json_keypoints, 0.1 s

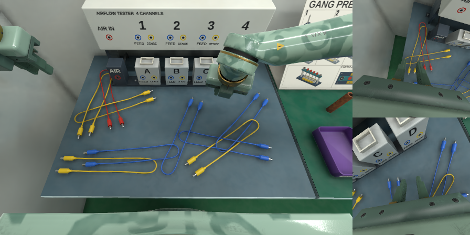R 494 -146 94, 32 -10 -94, -30 -95 0, 26. L 470 338 214, 34 0 -94, -1 -100 0, 26. Base. Head 0 59. Camera 154 0 507, 51 0 -86, 0 -100 0
{"right": {"points": [455.4, -133.6, 207.2, 501.1, -124.1, 94.3, 487.4, -168.0, 94.4]}, "left": {"points": [429.1, 337.5, 327.0, 469.6, 314.4, 214.0, 469.9, 360.6, 214.2]}, "base": [0.0, 0.0, 0.000], "head": [0.002, 1.030]}

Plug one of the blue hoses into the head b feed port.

{"right": {"points": [459.7, -90.0, 180.5, 506.8, -82.3, 68.0, 490.5, -125.3, 67.6]}, "left": {"points": [429.1, 337.6, 326.9, 469.6, 314.4, 214.0, 470.0, 360.6, 214.1]}, "base": [-0.1, 0.1, 0.000]}
